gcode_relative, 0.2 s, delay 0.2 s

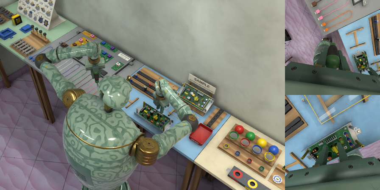R 502 -13 86, 1 0 -100, -30 -95 0, 28. L 338 357 257, 0 -1 -100, 79 -61 0, 29. Base. Camera -539 -695 1602, 52 41 -75, 64 -77 2

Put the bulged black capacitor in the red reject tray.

T1 G91 G1 X-16.5 Y14.3 Z-9.8 A0.1 B-0.1 C-2.3 S28.4
T2 G91 G1 X0.0 Y0.0 Z0.0 A0.0 B0.0 C0.0 S19.1
